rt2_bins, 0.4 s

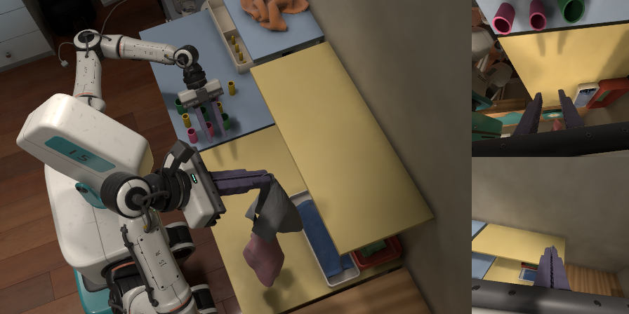R 379 -224 690, 82 5 -57, 7 -100 0, 2. L 381 209 153, 3 -71 -71, 100 5 0, 36. Base. Camera 267 -600 1515, 9 46 -88, 93 -35 -9

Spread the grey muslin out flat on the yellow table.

0 131 122 82 125 157 129 254 128 128 128 128 128 128 183 128 128 128
